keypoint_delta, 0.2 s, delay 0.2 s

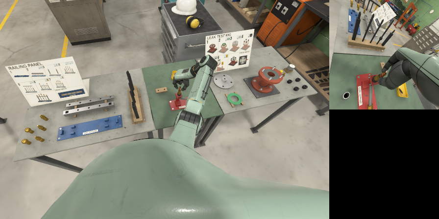R 99 734 608, 0 100 0, -90 0 44, 8, tips 19 37 149, 21 76 150, 8 52 89, -13 48 80. Base. Camera 1791, 0 86 52, 100 0 0

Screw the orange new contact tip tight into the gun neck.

R500499500496500501504500497t500502500i500498500m500500500r500500499 B500500500
